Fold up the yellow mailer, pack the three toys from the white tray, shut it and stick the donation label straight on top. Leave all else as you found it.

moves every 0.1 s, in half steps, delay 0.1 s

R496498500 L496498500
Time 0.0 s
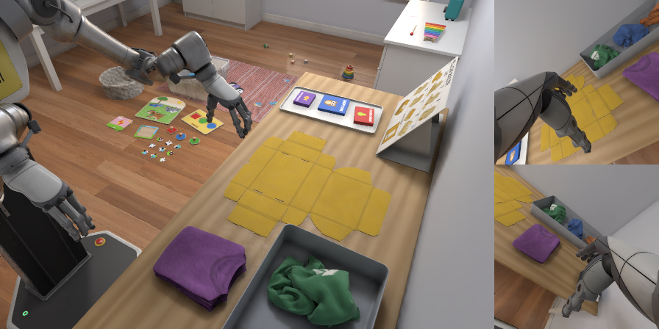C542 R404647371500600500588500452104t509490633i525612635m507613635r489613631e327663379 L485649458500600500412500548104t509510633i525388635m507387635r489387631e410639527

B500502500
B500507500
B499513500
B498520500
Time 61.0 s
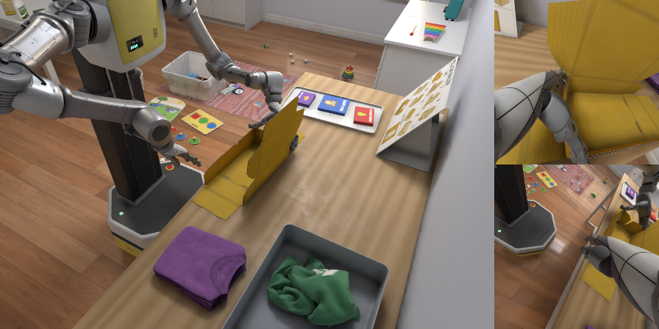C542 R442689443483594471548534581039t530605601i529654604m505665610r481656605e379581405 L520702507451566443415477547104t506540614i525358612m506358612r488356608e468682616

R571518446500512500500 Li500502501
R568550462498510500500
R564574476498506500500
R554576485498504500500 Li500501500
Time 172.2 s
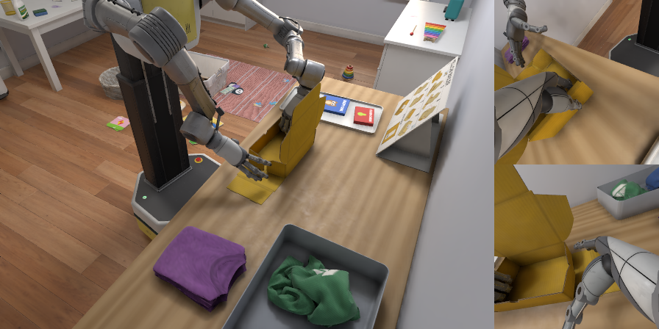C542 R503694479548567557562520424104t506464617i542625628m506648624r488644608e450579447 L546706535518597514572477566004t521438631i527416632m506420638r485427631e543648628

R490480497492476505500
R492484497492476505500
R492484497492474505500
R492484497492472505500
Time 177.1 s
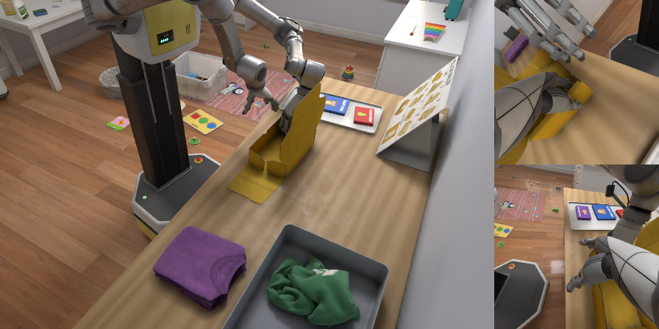C542 R503682528460591509577529556087t518548635i536644616m505658618r485649608e470554481 L547706535518597514572477566004t521438631i527416632m505420638r485427631e543649627

Rt504518485r498501500
Rt502506494r499502499
Rt502506494i500503496r500502498
hold
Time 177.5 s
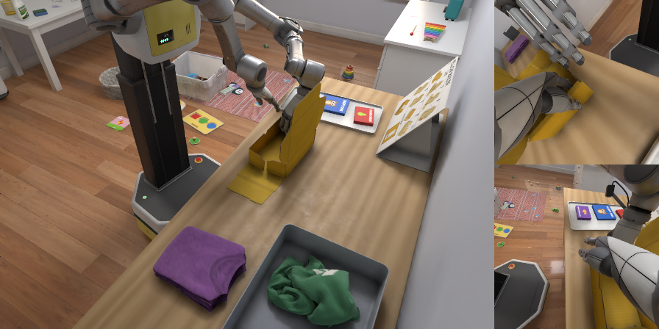C542 R503682528460591509577529556043t529600606i529652609m505666610r481655607e470554480 L547706535518597514572477566004t521438631i527416632m505420638r485427631e543649627

hold
hold
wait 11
R502502500
R512510503
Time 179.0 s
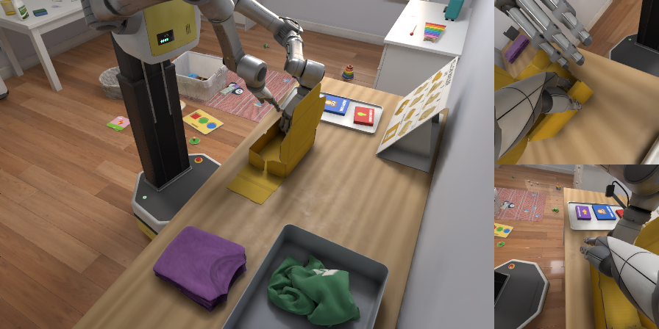C542 R503682528460591509577529556038t530605601i529651609m505666610r481656605e470554480 L547706535518597514572477566004t521438631i527416632m505420638r485427631e543649627

R524518506
R528522506500502500500
R526522506
R518522504
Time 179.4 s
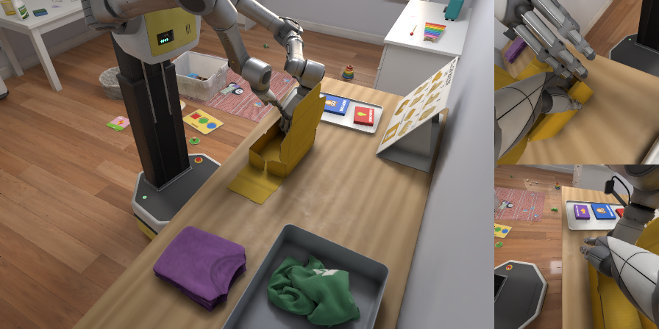C542 R508686530459591509578529556038t530605601i529651609m505666610r481656605e471560479 L547706535518597514572477566004t521438631i527416632m505420638r485427631e543649627

R508522501r499500501
R502520498
R500518498
R500518498
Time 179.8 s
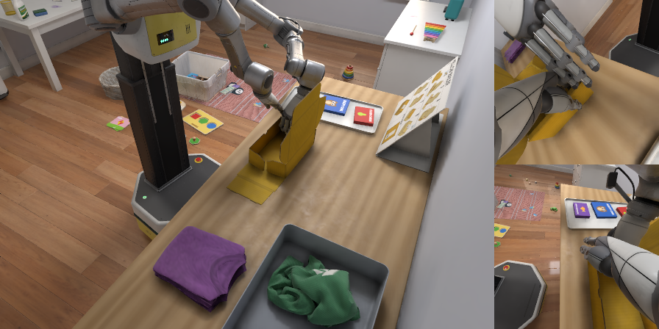C542 R509690530460591509578529556038t530605601i529651609m505666610r483657605e473564480 L547706535517597514572477566004t521438631i527416632m505420638r485427631e543649627

R500518500r497498501
R500520500r495498502
R500520500r494498501
R498518498r494498502
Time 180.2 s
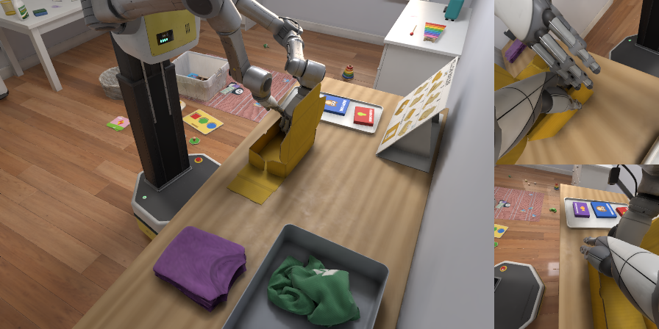C542 R509692530462592510579526556038t530605601i529652609m505666610r486658604e475564484 L547706535516598515572478566004t521438631i527416632m505420638r485427631e543649627

R496514496r493498502
R494512495r492497504 L501526506
R492512495r491496505
Rr490495506
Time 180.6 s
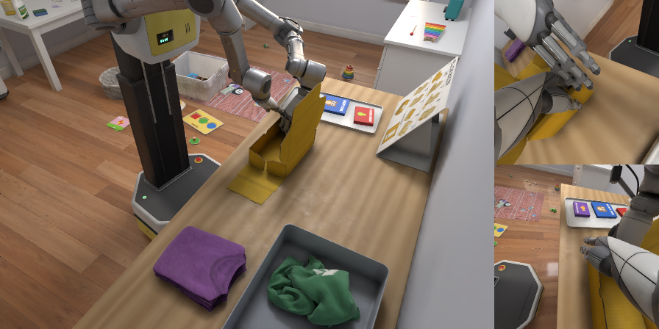C542 R509693529463593509578526557038t530605601i529652609m505666610r487660601e476564486 L547707535516598515572478566004t521438631i527416632m505420638r485427631e543649627

Rr489494507
Rr488493508
Rr488492508
Rr487492509
Rr487490510
Rr486490510
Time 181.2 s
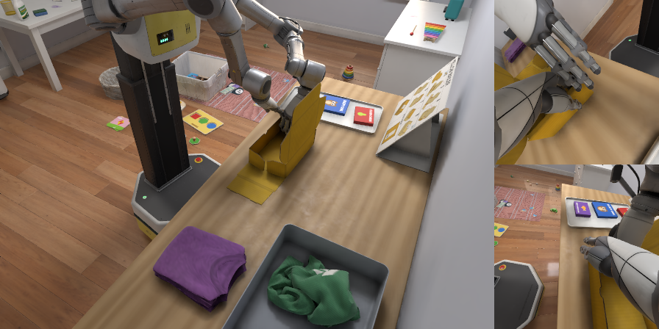C542 R509693529463593509578525558038t530605601i529652609m505666610r486660600e475564485 L547707535516598515572478566004t521438631i527415632m505420638r485427631e543649627

Rr485489511
hold
Rr484488511
Rr484487512
Rr483486512
hold
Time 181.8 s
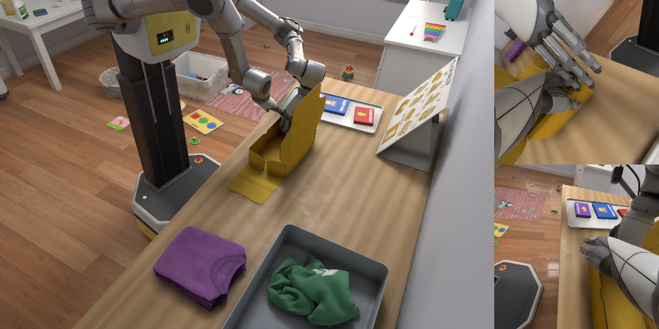C542 R509693530464593509577525558038t530605601i529652609m505666610r483659602e475565484 L547706535516598515572478566004t521438631i527415632m505420638r485427631e543649627

Rr484486513
Rr484486513
Rr484485513
Rr484484514
R493512489r484483514
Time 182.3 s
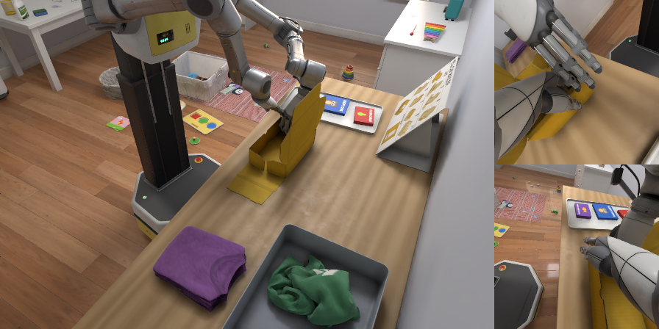C542 R509693530464593509577524559038t530605601i529652609m505666610r482659603e475565484 L547706535516598514572478566004t521438631i527415632m505420638r485427631e543649627

R493514487r484483514
R491516487r484482515
R489518485
R489518485r484481516
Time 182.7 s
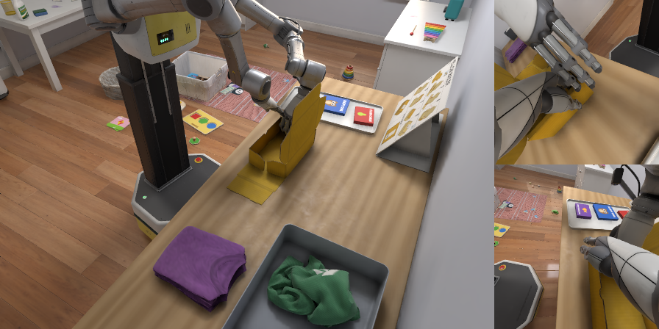C542 R509694529465593509577523560038t530605601i529652609m505666610r482659601e475565483 L547706535516598515572478566004t521438631i527415632m505420638r485427631e543649627

R489520485r484480517
R487520483
R487520483r483478518
R485522483r483478519
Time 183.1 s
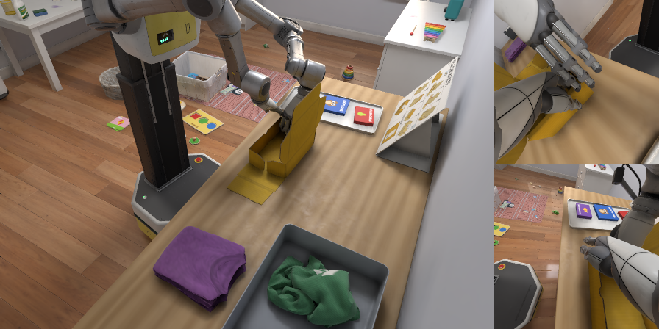C542 R509694529465593509576523561038t530605601i529652609m505666610r482661600e475565484 L547706535517597515571478566004t521438631i527415632m505420638r485426631e543649627

R486522481
Rr482477520
Rr481475522
Rr481474523
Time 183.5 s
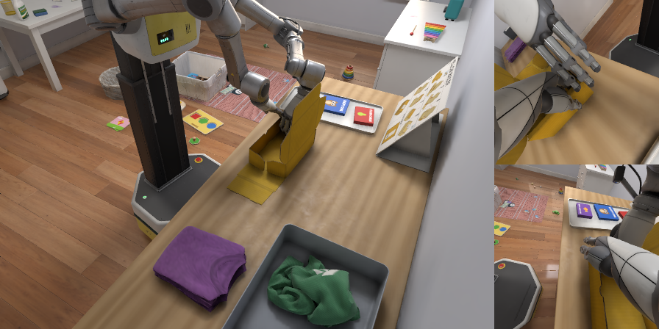C542 R509695528466594509576522561038t530605601i529652609m505666610r483662597e475566483 L547706535517597515571477566004t521438631i527415632m505420638r485426631e543649627

Rr481472524
Rr480471524
Rr480470525
Rr480469526
Rr480468526
Rr480467526
Rr479467526
Rr480464528
hold
Rr479466526
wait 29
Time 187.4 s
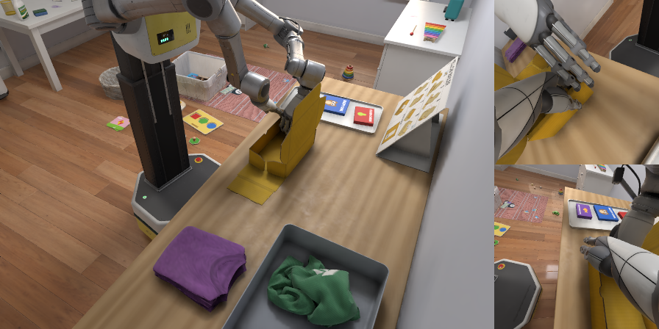C542 R509695528466594509576521561038t530605601i529652609m505666610r483661599e475565483 L547706535517597515571478566004t521438631i527415632m505419638r485426631e543649627

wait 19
R491504493
R494488497
R498478502r481466525
R500478502497514514500
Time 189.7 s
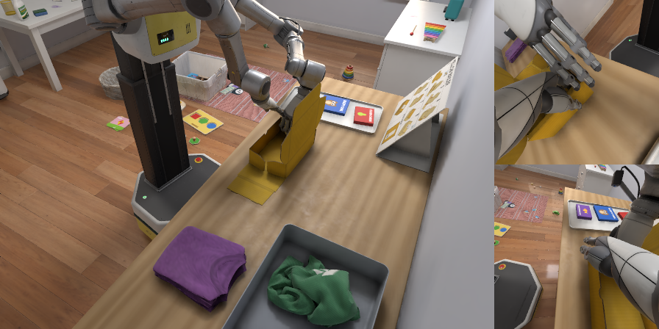C542 R509692529465593509576523561038t530605601i529652609m505666610r479657604e474564482 L547707535516598515572478566004t521437631i527415632m505419638r485426631e543649627

R498496502504512500500r486472517e509480531
R496516498511508487500r491476513
R504518500512504481500r497494502
R502520498510502481500i500503496r499502499e513518517
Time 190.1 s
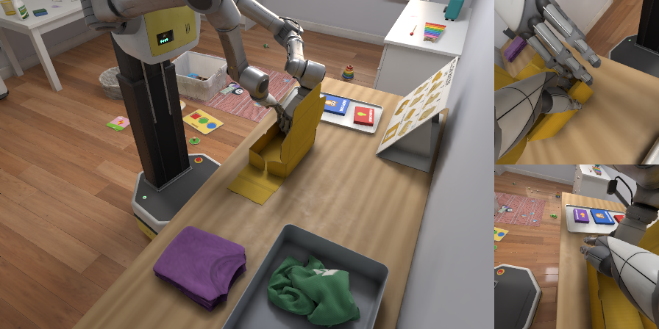C542 R509691530471595515579514560038t530605601i529652609m505666610r466624627e476561488 L547707535517597515571477566004t521438631i527415632m505420638r485427631e543649627

R500522496510502481500r500509496e505528490
R502522496512500481500r501513493e497536468
R504522498512500483500r502515492e492542455
R502520498512500481500r502515490e485548442
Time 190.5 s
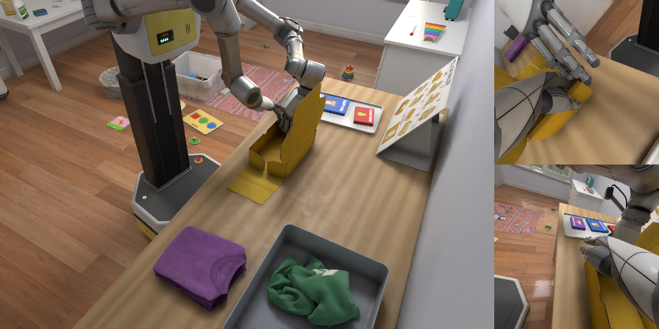C542 R510695530485596522580498561038t530604601i529652609m505666610r469630625e476567484 L547707535517597515572478566004t521438631i527415632m505420638r485427631e543649627

R502520500512498479500r502514490e481554438
R502520500512498479500r503514489e477558438
R504524502510498483500r504516488e473562437
R506526505507498487500r505517487e475562446
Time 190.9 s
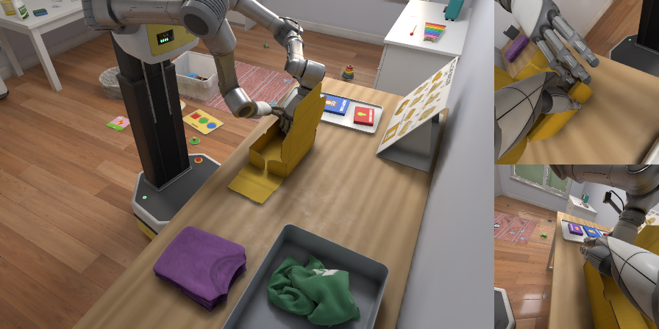C542 R511700530498595530578483560038t530604601i529652609m505666610r472637621e472578472 L547707535517597515572477566004t521438631i527415632m505420638r485427631e543649627

R506524505r505517487e483552464
R505522507r505516486e495536488
R505520508r506515486e497530492 Li499510499
R505518508r505515484
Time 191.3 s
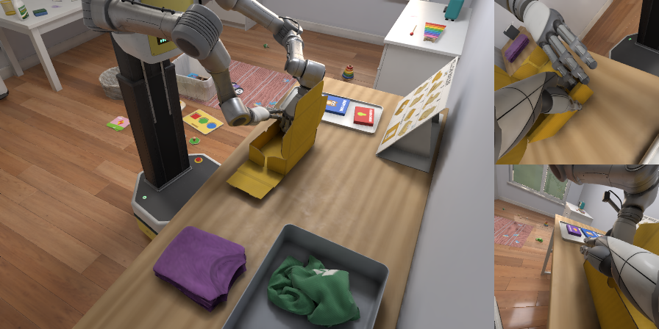C542 R511705530504595532578477559038t530605601i529652609m505666610r478648614e469585467 L547707536517597514571477566005t520440632i527417632m505421638r485428631e543648628

R505518508500494504500r506514484
R505518510r505513483e497530492
R507518511r504512483e495526492
R507516509m498498502r503511483e498520498
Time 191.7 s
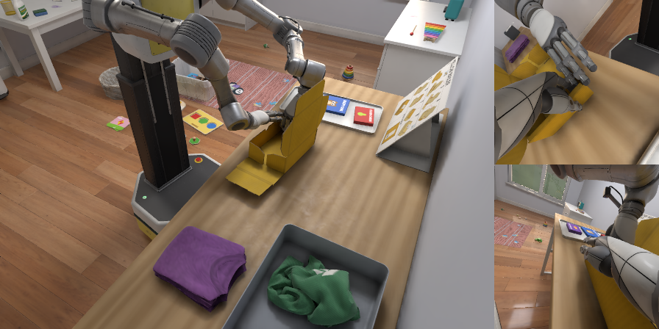C542 R511708529505594533578476558039t530605601i529652609m506667608r482656607e468589465 L547707536517598514572478566005t520441632i527418632m505421638r485428631e543648628

R505512508e505508507
R503508506m496498502r500509486e505502507 Li498513497m500514496r502512496
R504506504m495499501e504500504
R504504504r499507488e504498504
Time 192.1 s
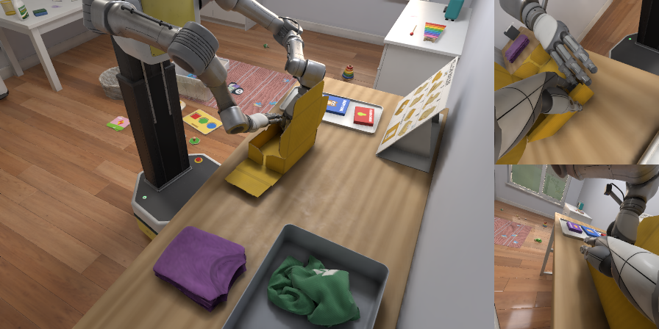C542 R510710529505594534578475558038t530605601i529652609m507665610r484662599e467593463 L547707536517597514572478566005t520442632i526420631m505423637r486429630e543649628

Rr498505490e505496507 Lr501511497
R505500507m496499501r497504492 Li499511498
Rr497503493
Rm496500500r497503494
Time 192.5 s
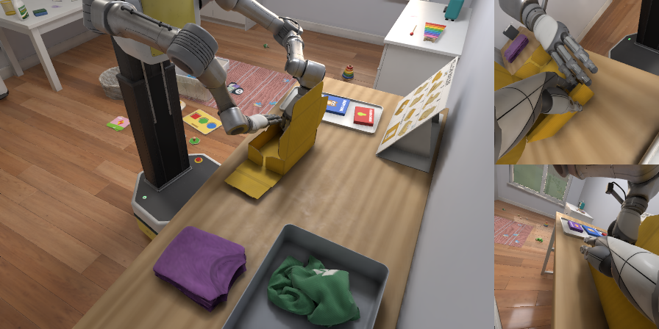C542 R510711528505594533577475559038t530605601i529652609m505665611r483662598e466593463 L547707536518597514572477566004t520442633i526420631m505424637r485430630e543649628

Rm496500500r496502495
Rr496502495
Rm497501499r496502495
Rr496501496
Rr496501495
Rm497502498
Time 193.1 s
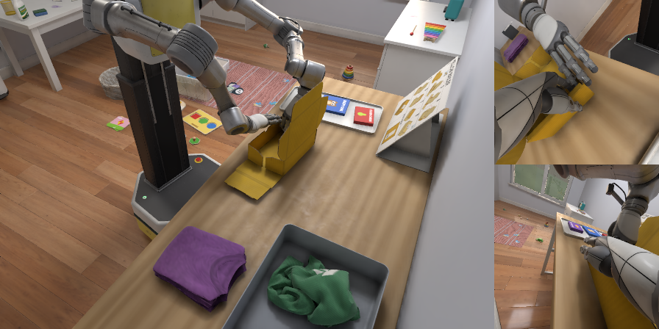C542 R510710528505594533577475559037t530605601i529652609m504664612r481661599e466593463 L547707536518597515572477566004t520442633i526421631m505424637r485430630e543649628

Rr497501495
Rm498502498r497497501
Rm498502497r498498502
Rr498498503
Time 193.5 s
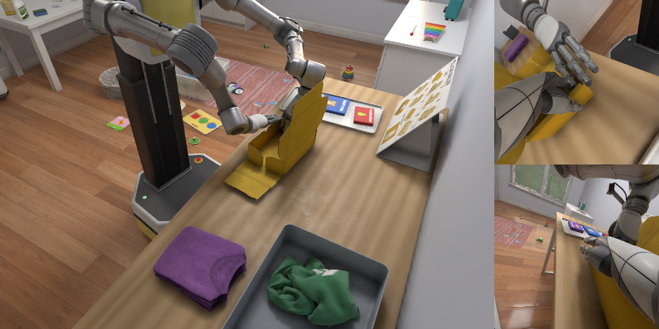C542 R510711529505594533577475559038t530605601i529652609m504666610r480659598e466593463 L547707536517597515572477566004t520442633i526421631m505424637r485430630e543649627

Rm499502497r498500502
Rm499501498r499499503
Rr499499503
Rm499501499r499498503
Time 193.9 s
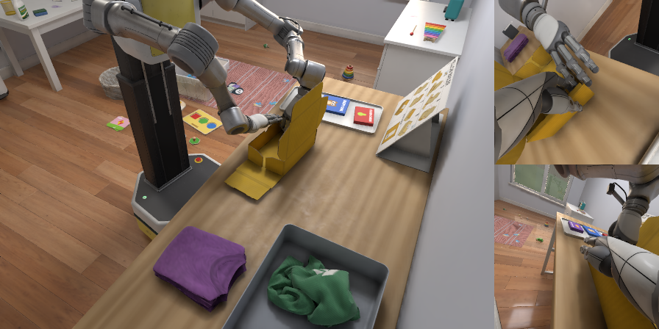C542 R510711528505594533577475559038t530605601i529652609m504666610r480659600e467593463 L547707536518597515572477566004t520442633i526421631m505424637r485430630e543649627

Rm499501499r499498503
Rr499498504
Rm499501499r499498504
Rr499497504
hold
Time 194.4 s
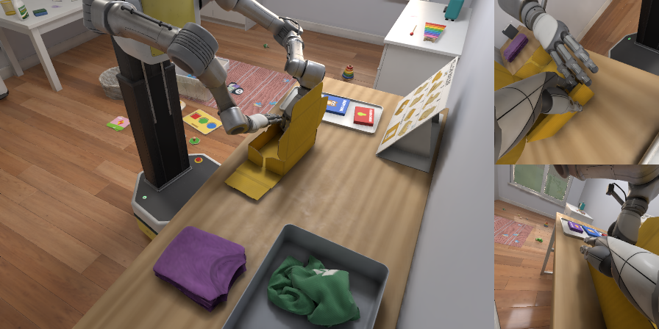C542 R510710528505594533577475559038t530605601i529652609m505666610r480659602e466593463 L547707536518597515572477566004t520442633i526421631m505424637r485430630e543649627

Rr500496504
R503502506r500498503
Rr500498503
Rr500497504
hold
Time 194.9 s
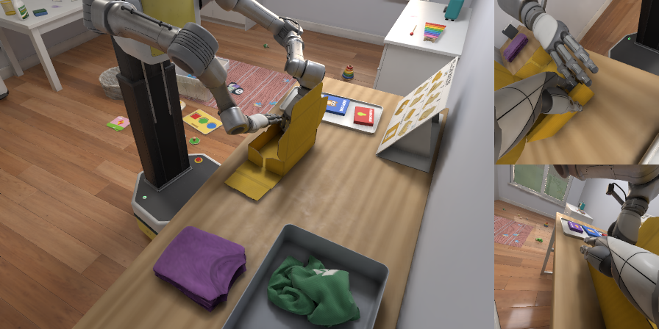C542 R510710528505594533577475559038t530605601i529652609m505666610r480658603e467593463 L547707536518597515571477566004t520442633i526421631m505424637r485430630e543649627

Rr500496505
Rm498501498r501496505
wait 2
Rm498501499
Rm498502498
Rm497501499
Rm497502499r502498502
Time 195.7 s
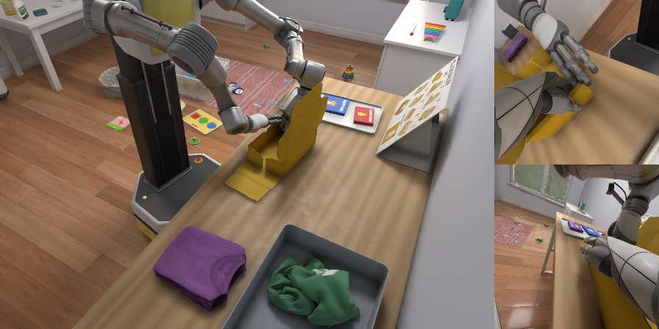C542 R510710528505594533577475559038t530605601i529652609m505665610r480656606e467593463 L547707536518597515571476566004t520442633i526421631m505424637r485430630e543649627

hold
hold
Rm497502497
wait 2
Rm497500499r503499501
hold
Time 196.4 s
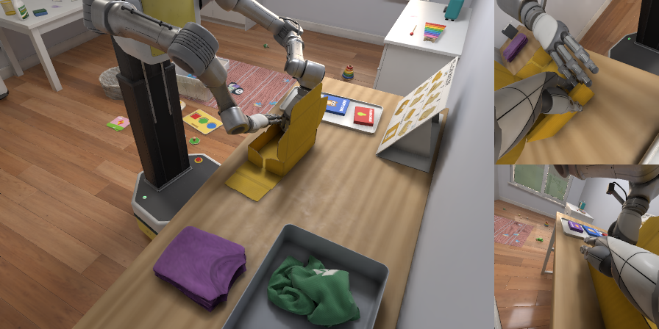C542 R510711528505594533577476559038t530605601i529652609m505665610r480656606e467593463 L547707536518597515572476566004t520442633i526421631m505424637r485430630e543649627

hold
Rm497500500
hold
hold
Rr503499501
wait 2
Rm496501500
Rr504499502
Rm496501499
Rm496499501r504500501
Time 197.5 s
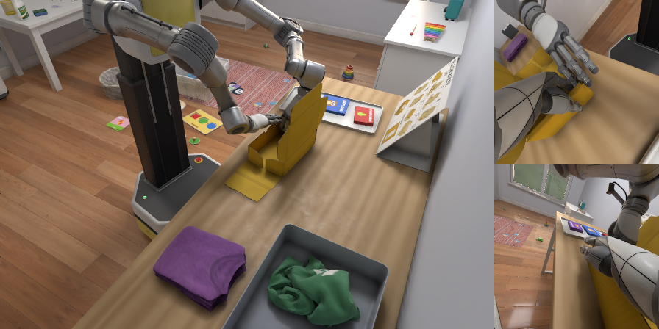C542 R510711528505594533577476559038t530605601i529652609m505666610r481656606e467593463 L547707536518597515572476566004t520442633i526421631m505424637r485430630e543649627

Rm496497503
Rm496501498
Rm497503496
R501500506m498505493r503501499 Li499509498m500510498r502509497
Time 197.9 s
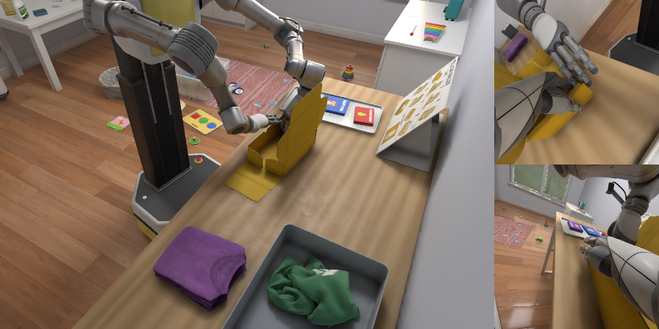C542 R510710528504594533577476559036t530605601i529652609m504662615r481655607e467593463 L547707536518597515572476566004t520443633i526421631m505424637r485430630e543649627

R500492504m498505493 L500518504i499507499m500508498r501507498
R498482502m498505492r503502497 L498516504i499505499m501506499r501505499
R500474502m498505491r503502497 L498512502i500504500m501504499r501504499
R502468504500500500500m498506490r503502497 L498510502i500503500m501504500r501503500
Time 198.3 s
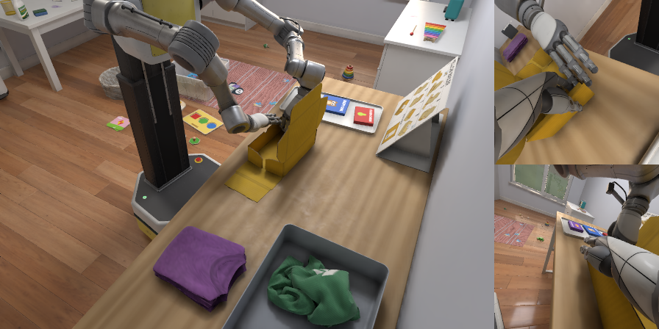C542 R510709528502595532577478560037t530605601i529652609m504663614r481655608e467589463 L547707536518597515572476566004t520442633i526420631m505423637r485429630e543649627

R507462511 L496508500i500503500m500504500
R513460517500502498500m497503495 L496506500m500504500r500504499
R520468528m501498503 Lr500504499
R521480534500500500500m502498504r499505493 L496506500
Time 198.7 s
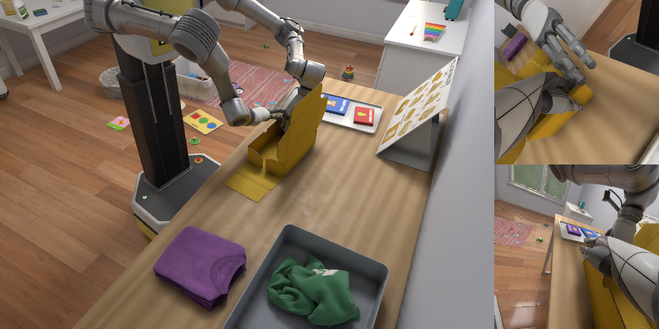C542 R512702530503595532578477558039t530605601i529652609m502667606r484653610e469582467 L547707536518597516571476566005t520440632i527417631m505421638r485428631e543649627

R514490523m502498504r497504495 L496506500m500505499r501503500
Rr497503496 Li499505499
Rm501500501
hold
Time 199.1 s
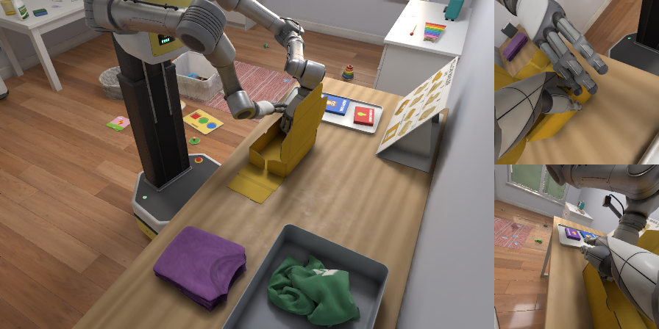C542 R515700534503595532578478558038t530605601i529652609m504665610r482654608e471581470 L547707536518597516571476566005t520439632i527417631m505421637r485427631e543649627

hold
Li500506500
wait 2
R496500500
hold
R496500498 Lr500503499
hold
